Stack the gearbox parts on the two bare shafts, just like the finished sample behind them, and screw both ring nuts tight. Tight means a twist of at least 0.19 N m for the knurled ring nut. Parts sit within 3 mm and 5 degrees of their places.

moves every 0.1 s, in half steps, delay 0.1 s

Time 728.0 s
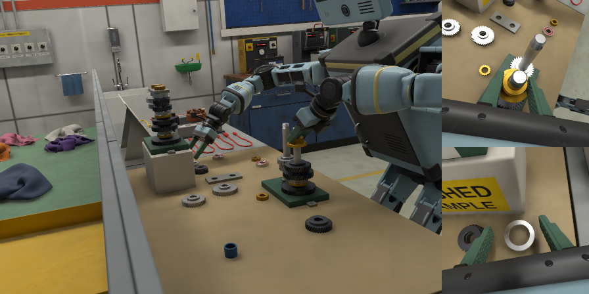C515 R462605626439571465450500587074e550539693 L552572530459571557581500559037e625529441

R500534500 L502550499
R501528502 L502530499
R503520501 L502516499
R500510500 L500508500
R500504500
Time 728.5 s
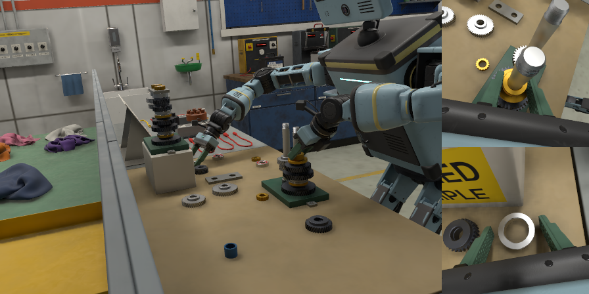C515 R462612626439571464450500587074e549542691 L552582530458570557581500559037e625533441

hold
hold
hold
R500500500500500500471 L500502500500500500527
hold
hold
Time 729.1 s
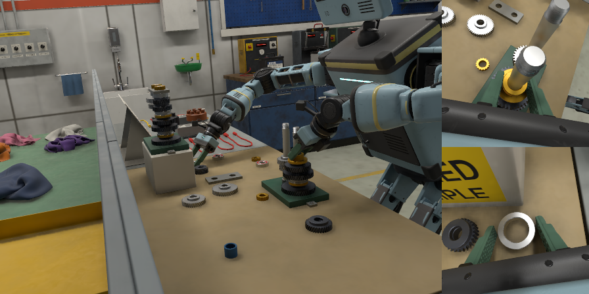C515 R462613626439571465450500587058e549542691 L552583530458571557581500559044e625534441

hold
hold
hold
R500492500 L503496494
R500478500 L512490484
R504454491 L518486463500502500500
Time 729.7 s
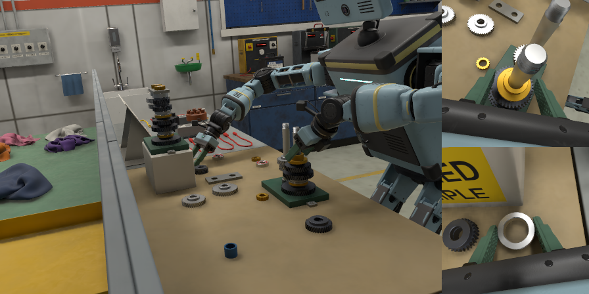C515 R462612627439571465450500587057e549542691 L552582529458571557581500559064e625534440

R515432473 L523486435498504501500
R525422454500502500500e498472501 L519498414500508500500
R534424438e491472491 L511516405500510500500
R540436428e488480486 L500530402500512500500
R541440422e484484479 L495536404500512500500
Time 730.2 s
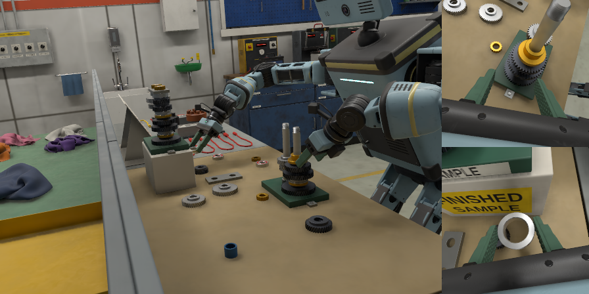C515 R469594615439571465451500587057e550536692 L557583508462571560584500554064e642535436

R543442421500502500500e477482471 L494540407500512500500
R545444420e473480464 L493544405497514499500e504510500
R546448422e474480462 L494542412497514499500
R545444420500502500500e471476452 L492536424498510501500
R550454422e470478446 L498538446500508500500
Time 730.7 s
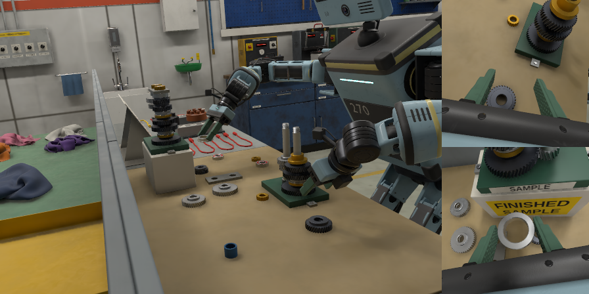C515 R481578594438571466452500588057e544531684 L555593483469571564590500543064e646538436

R552452421e473476447 L498528471
R558456422e474472441 L499520489
R559458424500502500500e475472434
R564460426e477472430
R567464426500502500500e480470427
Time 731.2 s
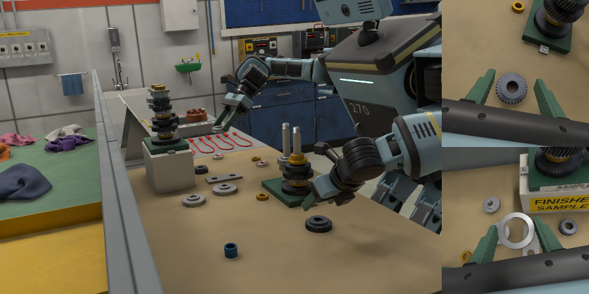C515 R496566572438571467453500589057e536524668 L555599478471571565591500541064e645540436

R570468429e485472424
R574472432e489474422
R577476432500502500500e491478418
R580478433e497474412
R582486438e503476414
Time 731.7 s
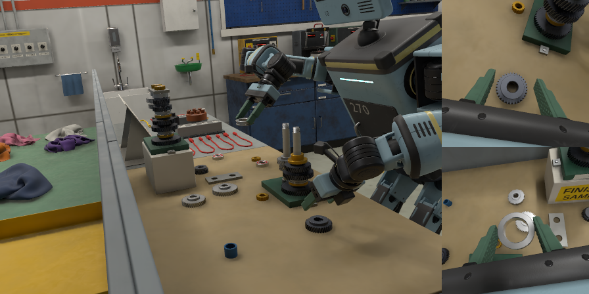C515 R516558553437571468455500589057e532517647 L555599478471571565591500541064e645540436

R585484439
R585486439
R585488439500502500500
R581490444
R572492449e530484417
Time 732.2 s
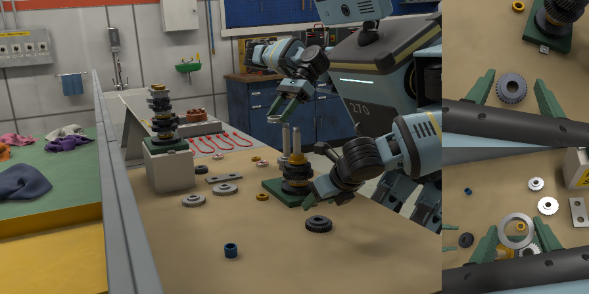C515 R540554536437571469456500590057e535511622 L555599478471571565591500541064e645540436

R554498461e527486437
R531504478498500501500e515500462 L500500500500502500500
R513508490e505506484
R503506498500500500500e502502495
hold
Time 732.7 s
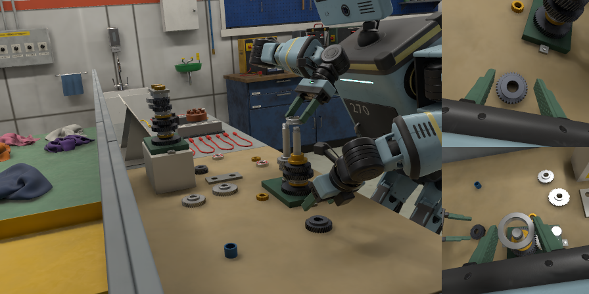C515 R550555529436571469456500590057e540510608 L555599478472571565592500540064e644540436

hold
hold
R501506497
R502516495
R500528496
R500538500
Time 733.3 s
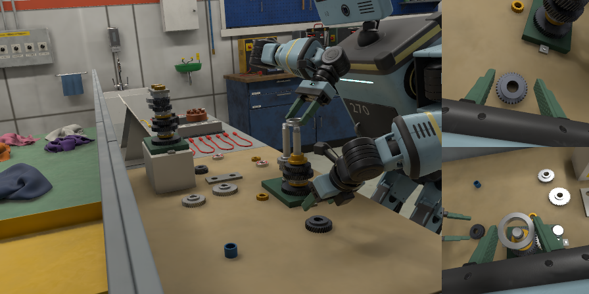C515 R550557528436571469456500590057e540511607 L555599478472571565592500540064e644540436

R501550502
R500556500
R500558500
R500556500
R503542501e499520494
